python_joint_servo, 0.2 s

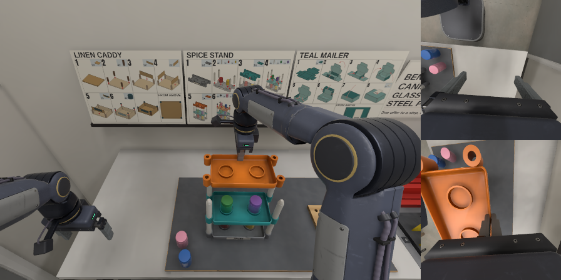R joints -31 37 -19 75 -8 75 109, 526 -101 303, 1 0 -100, 100 -1 1, 3. L joints -9 -1 -30 124 -25 52 -7, 298 348 217, 0 0 -100, 0 100 0, 110. Torso joints 585. Base. Head 0 41. Camera 57 1 787, 75 0 -66, 0 -100 0
right.servo_j([-0.546, 0.647, -0.332, 1.304, -0.147, 1.305, 1.896])
right.gripper.move(0.003)
left.servo_j([-0.155, -0.022, -0.528, 2.168, -0.432, 0.908, -0.119])
left.gripper.move(0.110)
torso.move(0.585)
base.move(0.000, 0.000, 0.000)
head.move(0.001, 0.716)

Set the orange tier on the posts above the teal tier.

right.servo_j([-0.585, 0.568, -0.341, 1.454, -0.164, 1.251, 1.927])
right.gripper.move(0.000)
left.servo_j([-0.155, -0.020, -0.528, 2.167, -0.431, 0.907, -0.119])
head.move(-0.002, 0.717)
